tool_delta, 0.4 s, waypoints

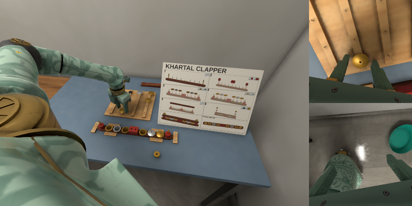R 353 637 -424, -1 100 -1, 1 -1 -100, 110. L -171 548 494, 0 100 1, 80 1 -60, 47. Base. Head 43 46. Camera 1401, 0 72 70, 100 0 0

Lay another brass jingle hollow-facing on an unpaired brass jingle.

R500500500 L499500505500500500500 E500500
